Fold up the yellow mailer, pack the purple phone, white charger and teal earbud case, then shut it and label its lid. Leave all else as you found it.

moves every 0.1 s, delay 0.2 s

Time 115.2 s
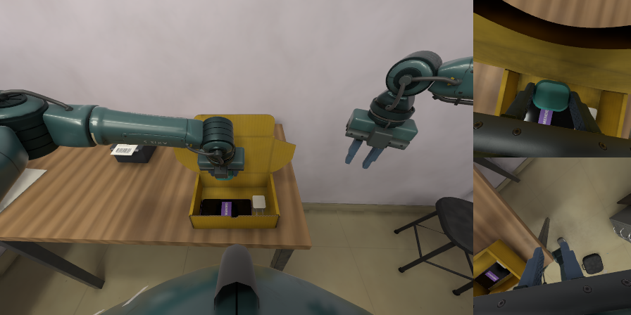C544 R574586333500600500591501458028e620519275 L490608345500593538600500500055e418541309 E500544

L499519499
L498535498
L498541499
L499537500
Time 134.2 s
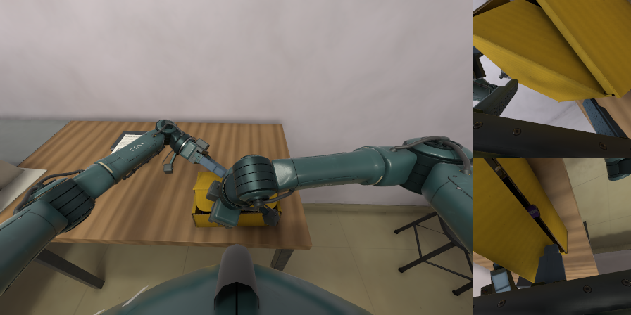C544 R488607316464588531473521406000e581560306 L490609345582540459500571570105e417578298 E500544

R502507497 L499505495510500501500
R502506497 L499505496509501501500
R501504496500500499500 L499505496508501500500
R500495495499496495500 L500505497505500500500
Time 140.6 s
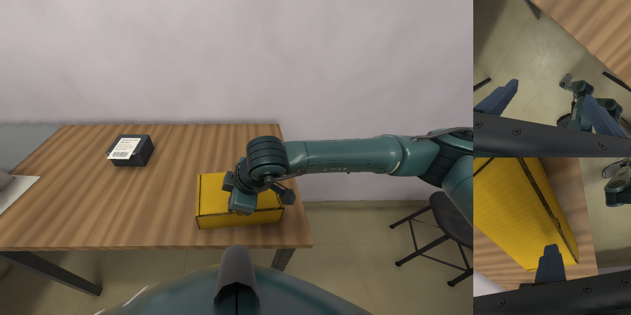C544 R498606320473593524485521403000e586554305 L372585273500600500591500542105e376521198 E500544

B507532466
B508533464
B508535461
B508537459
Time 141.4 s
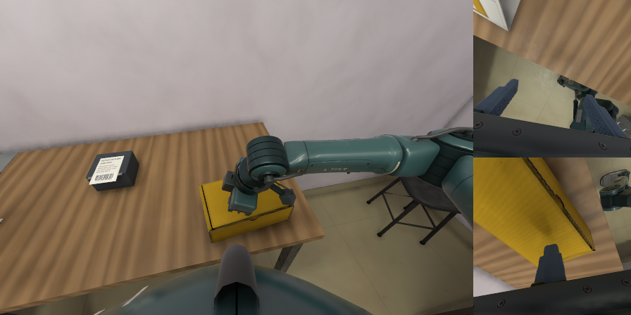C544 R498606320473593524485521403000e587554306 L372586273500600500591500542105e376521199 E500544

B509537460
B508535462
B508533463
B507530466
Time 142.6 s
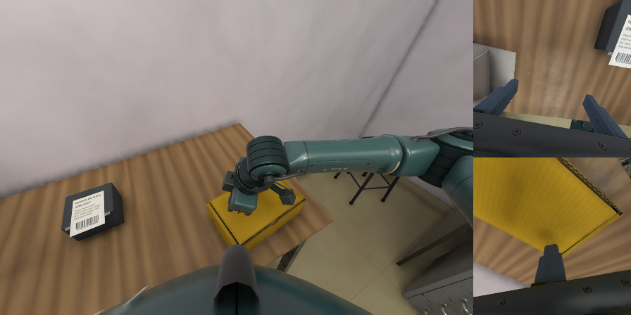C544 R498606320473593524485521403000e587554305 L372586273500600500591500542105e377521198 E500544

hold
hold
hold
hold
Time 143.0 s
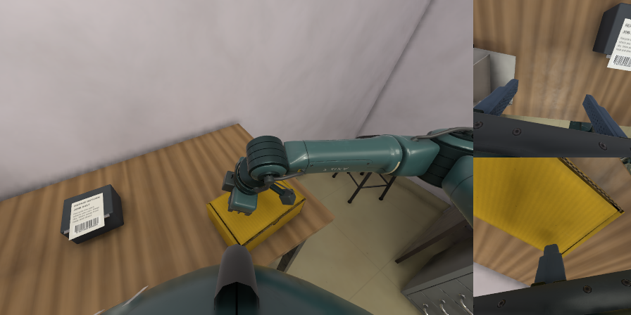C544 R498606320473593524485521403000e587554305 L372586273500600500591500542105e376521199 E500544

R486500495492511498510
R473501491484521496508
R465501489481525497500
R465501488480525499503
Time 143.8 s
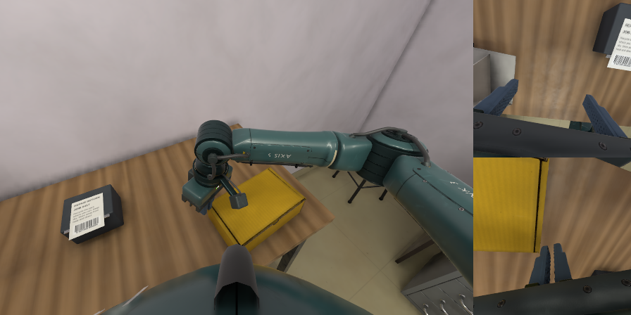C544 R479606314481598498441487420011e565558310 L372586273500600500591500542105e376521198 E500544

R463502489480524509500
R463502490481523511503
R463503491482523514500
R463503492484523516503
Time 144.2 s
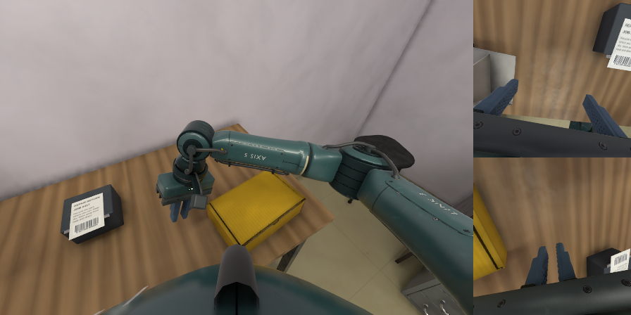C544 R463607309466591478422460453018e555566308 L372586273500600500591500542105e376521198 E500544

R463503493485522517500
R464503494486522518503
R465503495487522520500
R465502495489522521503
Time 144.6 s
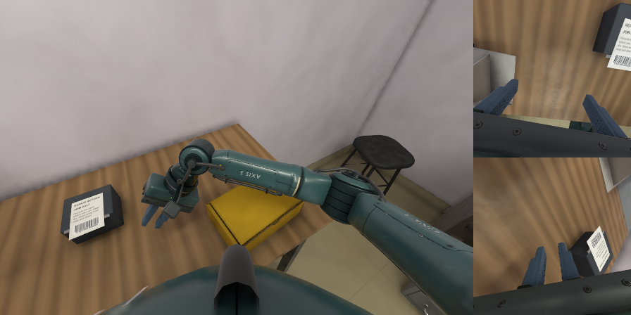C544 R447609306438574473425434492024e552578303 L372586273500600500591500542105e376521198 E500544

R466502497492523521500
R467501498494524522503
R468500498496524522500
R472498499498523520500
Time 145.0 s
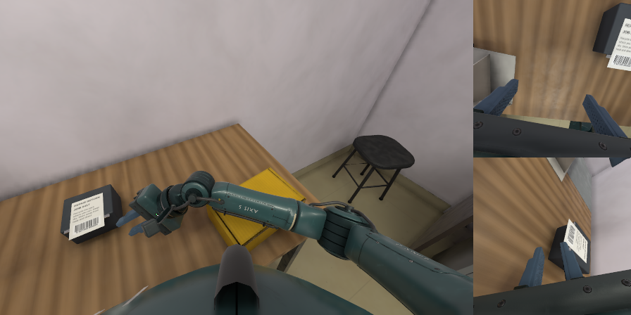C544 R433611305413548490451417525030e552592292 L372586273500600500591500542105e376521198 E500544

R482499499499515512500
hold
R500500501501501501500
hold
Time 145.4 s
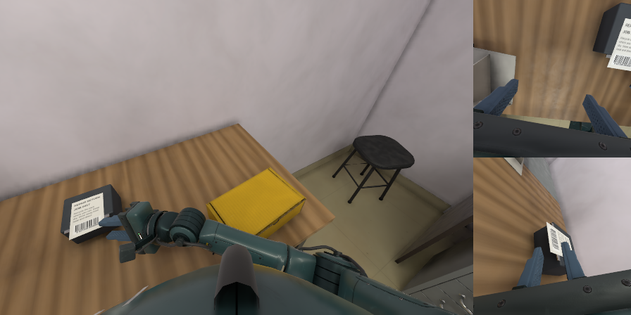C544 R423611304405528513479410538030e546605275 L372586273500600500591500542105e376521199 E500544

R500500500
R497501501
R485508505
R473514508501500500494
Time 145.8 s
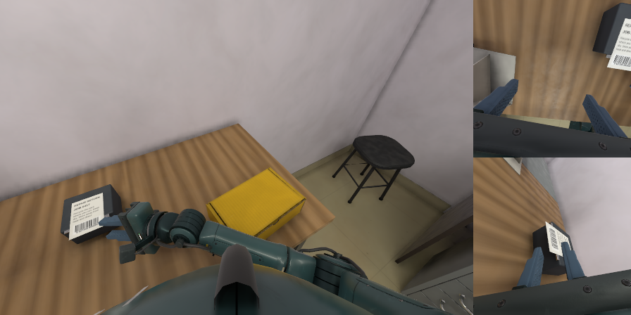C544 R423611304405527513479409537030e545606274 L372586273500600500591500542105e376521199 E500544

R470513508
R474510506
R486505503
hold
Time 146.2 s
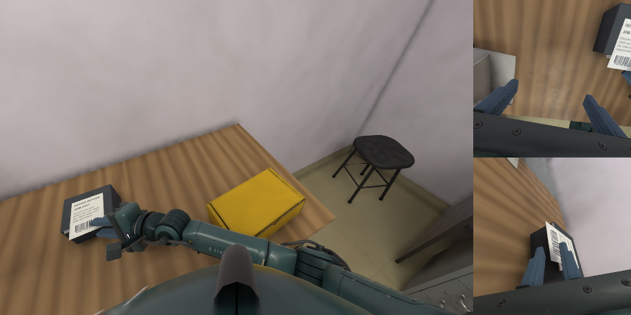C544 R413616307405527513480409536024e537602277 L372586273500600500591500542105e376521198 E500544

hold
R500500500500500499476
hold
hold
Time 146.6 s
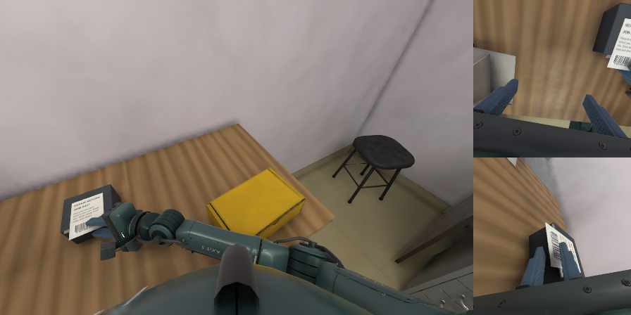C544 R410617308405527513479409536024e533600277 L372586273500600500591500542105e376521198 E500544

hold
hold
hold
R501511499498500497500
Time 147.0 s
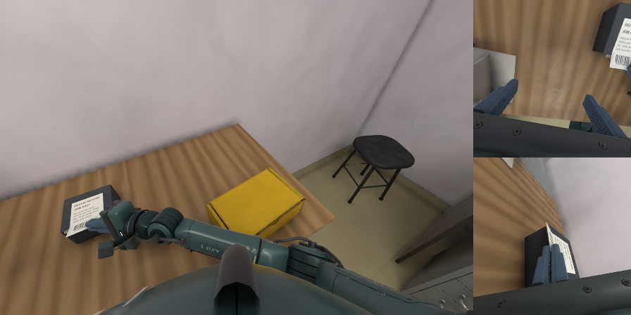C544 R410614308404525514481408535001e533600278 L372585273500600500591500542105e376521199 E500544

R501505498
R501498498e501501500
R502490496e501501499
R503482494
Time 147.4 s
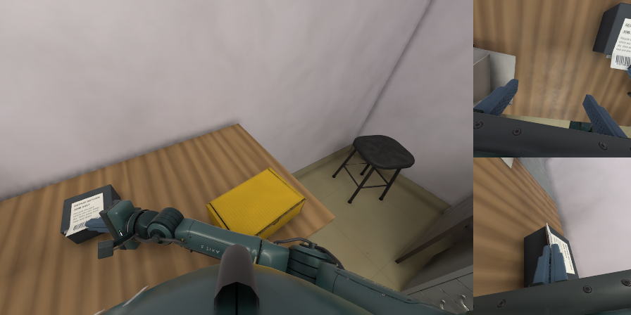C544 R410613308404525514481408535000e533601277 L372586273500600500591500542105e376521198 E500544

R504477494499500500500
R503476494
R504473494
R504474493e499499500
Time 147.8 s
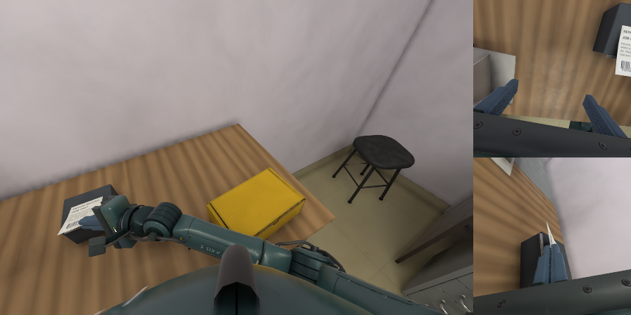C544 R411606306405527513479409537000e533602276 L372585273500600500591500542105e376521198 E500544

R502483496e500499502
R500494499
hold
hold
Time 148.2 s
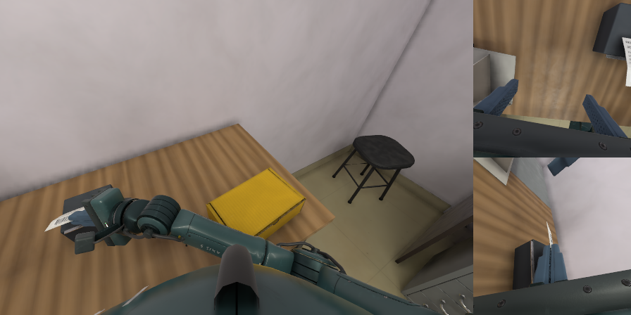C544 R412597304405527513479409537000e533602275 L372586273500600500591500542105e376521199 E500544

hold
hold
R519491503501500500500 L521502510500499500495
R539482506 L541503519500497500489
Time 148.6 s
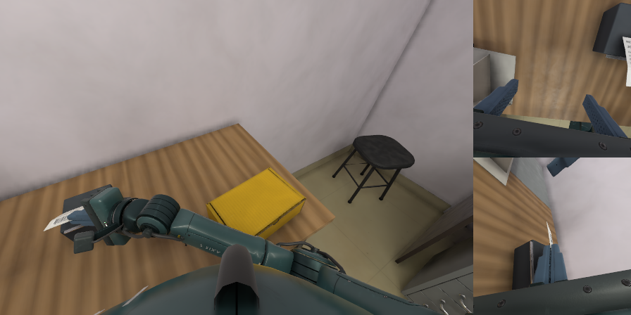C544 R412597304405527513479409537000e533602275 L372585273500600500591500542105e376521198 E500544

R552486509501499501500e546505509 L552503524500497500500
R554496509502499501500e553503509 L551503523500496500492
R554502509502499501500 L550504523500496500500
R555504510502498501500 L550504523500497500494
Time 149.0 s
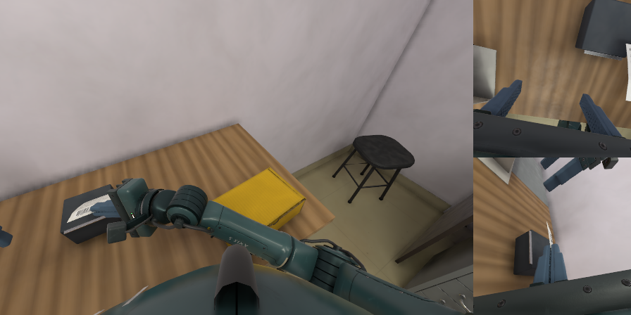C544 R429592306404526513480409535000e544604277 L388587280500600500589500546090e372522206 E500544

R556504511502498502500 L551504523500497499500
R555504511502499502500e559488499 L550504523500496499495
R554505510503500502500e558485496 L550504523500496500500
R554505511504500502500e557482493 L550503523500496500494
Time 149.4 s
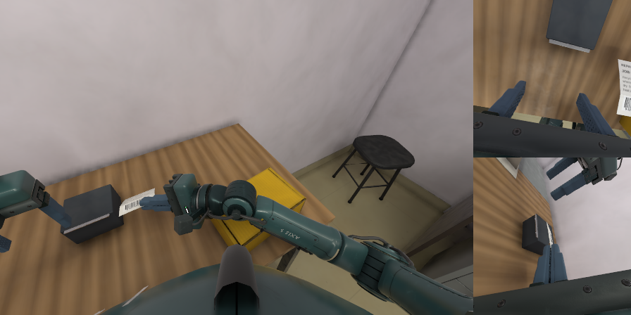C544 R452593310404524512481407531000e568603279 L410588290500600500587500550078e365531227 E500544

R555505511505500503500e554479489 L550503524500496499500
R554503511505500504500e549480483 L550503524500497499495e524530567
R554504511504499503500e540486477 L550504523500497500500e530522563
R554505510502498502500e532492472 L551504522500497500494e534511559
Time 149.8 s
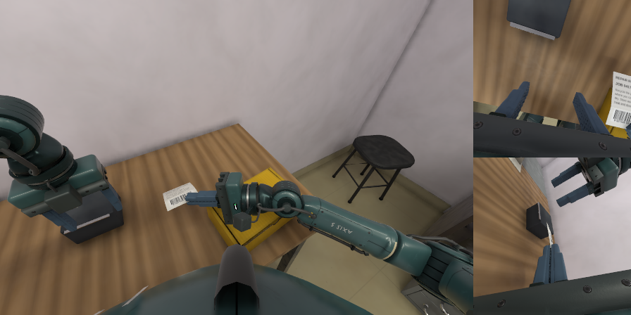C544 R475595314403520514484405525000e592596276 L431590300500600500584500555067e368549257 E500544

R553505509501497501500e525495471 L550504522500497500500e535499552
R554504509501497501500 L550503523501497500495e537493548
R554504509501497501500 L550503523501497500500e540494543
R554506509501497501500 L551504523500497499494e542491539
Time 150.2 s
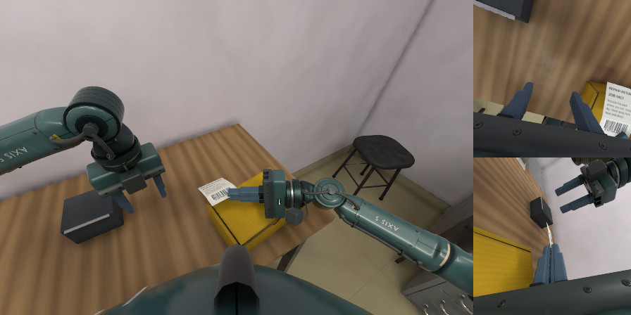C544 R499596318402517511486403522000e607591264 L452592310499600499581501559056e382554283 E500544

R554506509501497501500 L550504523500496499500e543492534
R550505509500497501500 L550503523500496499494
R531502506500498500500 L550503523500497499500
R510501502 L549504523501497500495
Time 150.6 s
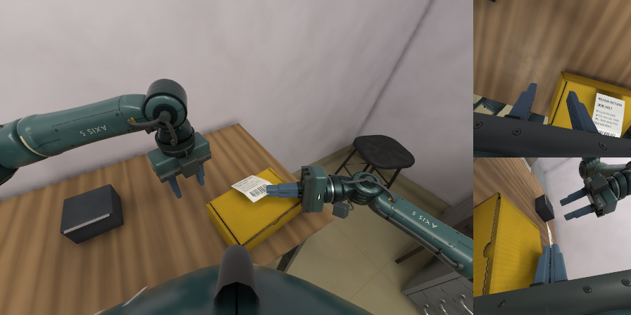C544 R522598322401516507486403520000e615587255 L474593320499600499578501563045e400550300 E500544

L550504523501497500500
L550503523500497499494
L550503523500497499500
L545503521501497499500
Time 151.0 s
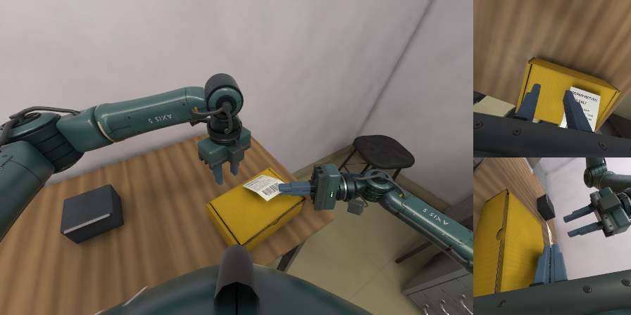C544 R527598323401516506486403520000e617585254 L495594330499600500575501567034e422550310 E500544

L528502513501498499500
L510501505
hold
hold
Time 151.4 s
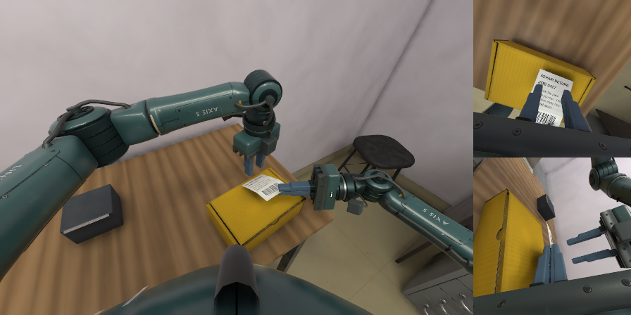C544 R527598323401516506486403520000e616585254 L511595337499600500572501569032e440549312 E500544

R499511496
R498520493 L499503500
R499521494 L500517501
R500518496 L500531501
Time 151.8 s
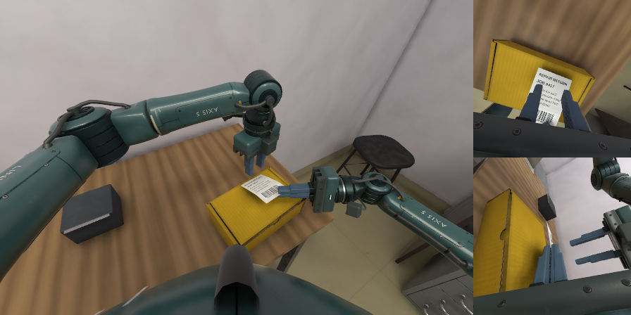C544 R527601321401516506486403520000e616586253 L511596337500600500572500569032e441549312 E500544

R501517498 L501536501
R502515498 L500533501
R502509498 L500528501
L500522500
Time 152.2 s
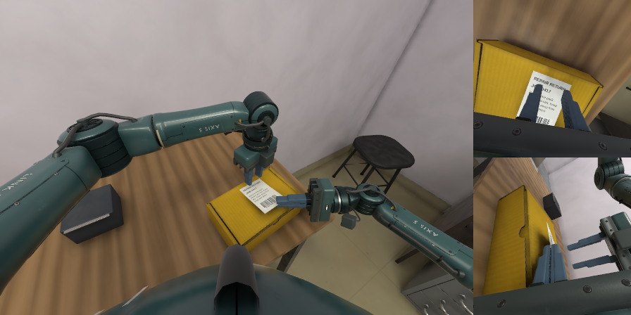C544 R527609320401516506486403520000e615589251 L511608338500600500572500569032e441554312 E500544

L500512500
L500506500
L500506500
hold
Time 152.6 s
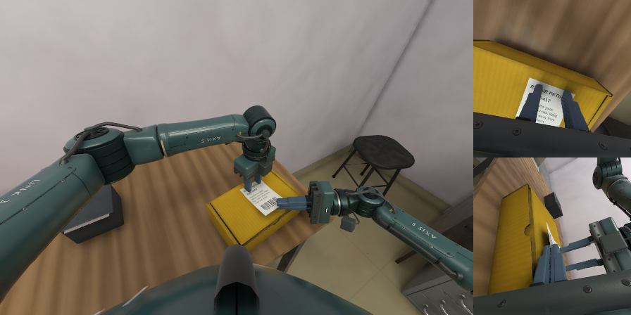C544 R527610320401516506486403519000e614589251 L511614338500600500572500569032e441558311 E500544

R500500500500500500510
R500499500500500500508
R500498500500500500511
R500498499
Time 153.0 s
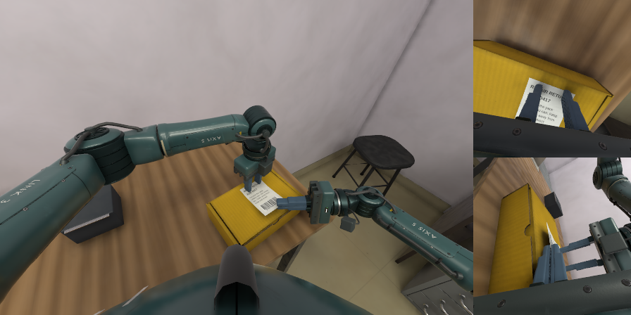C544 R527610320401516506486403519004e614589251 L511614338500600500572500569032e441558311 E500544

R502498499
R512498499
R523497499499500500500
R528496499
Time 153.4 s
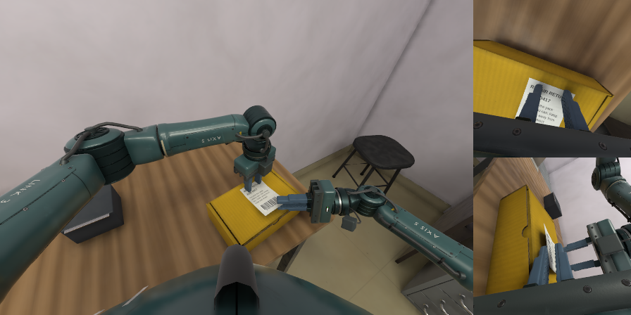C544 R528609320401516506486403519011e615589251 L511614338500600500572500569032e441558311 E500544

R525497498500500500497
R509505489
R492513479500500500489
R483516475
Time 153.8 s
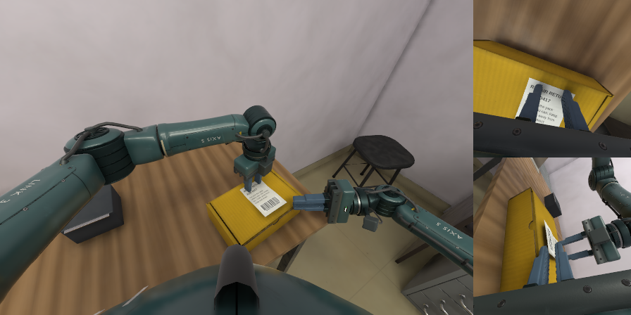C544 R538607318402516506485403519007e619584248 L511614338500600500572500569032e441558311 E500544

R483516477 L501506499
R486516488 L505506493
R489514501 L511506485
R494509505 L515506479
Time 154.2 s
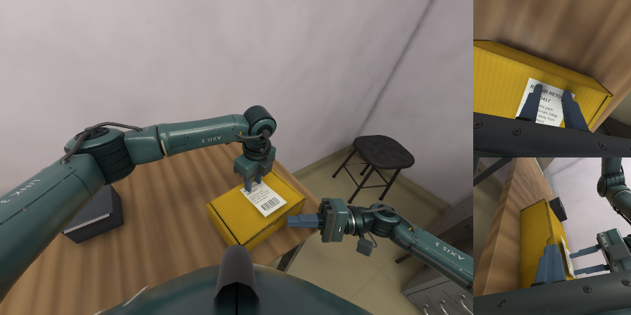C544 R532614308401516506485403519000e619585242 L511614338500600500572500569032e441558311 E500544

L516506477
L517506477
L517507477
L518507475
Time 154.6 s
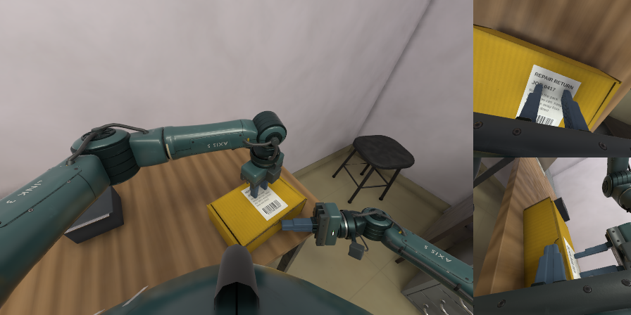C544 R530617309401516505486403519000e617588242 L515614332499600501572500569032e444558311 E500544

L517507476
L517507475
L517504476498500498505
L513488482
